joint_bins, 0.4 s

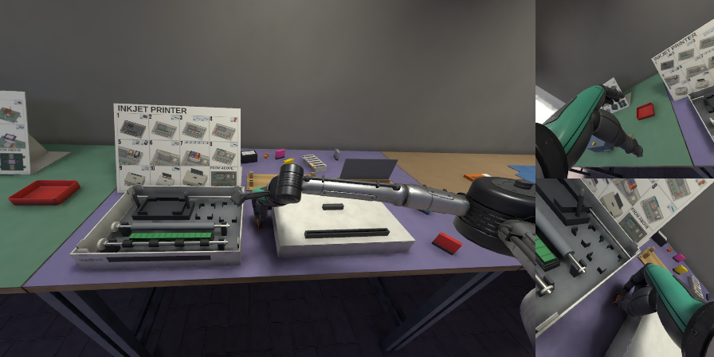R joints 91 56 -90 114 49 -64 63, 548 -160 30, 1 2 -100, 100 7 1, 0, tips 16 38 124, 16 56 125, 6 44 69, -10 40 61, -21 39 56. L joints 77 70 -19 105 69 -87 20, 532 395 374, 34 1 -94, -94 -1 -34, 96, tips 15 12 123, 21 -106 124, 4 -106 125, -13 -107 122, -28 -104 102. Torso joints 197. Base. Camera 169 -30 440, 78 -30 -56, -32 -94 6

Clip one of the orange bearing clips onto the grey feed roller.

150 117 135 132 144 94 150 0 128 130 127 129 125 127 128 128 125 128 129 126 128 129 126 128 128 128 128 128 128 128 255 128 128 128 128 128 128 128 128 128 128 128 128 128 128 128 128 128 128 128
